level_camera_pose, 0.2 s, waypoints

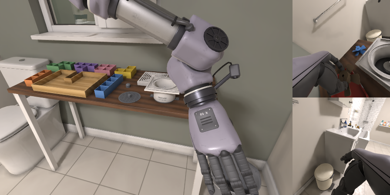R 169 293 223, 43 90 -5, -11 0 -99, 96, tips 15 -12 123, 26 105 124, 5 106 125, -16 106 122, -40 102 103. L 170 311 829, -1 100 0, -85 0 53, 15, tips 14 -26 124, 22 -67 125, 5 -45 62, -12 -42 56, -28 -40 51. Base. Camera 427, -2 51 86, 100 3 0
R542573306543590495489500401096t500500500i500500500m500500500r500500500l500500500 L542578457499600500415500553015t500500500i500500500m500500500r500500500l500500500 B500500500

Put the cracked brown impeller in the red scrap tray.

L549585465500600500408500540000t505480494i498520493l500501501
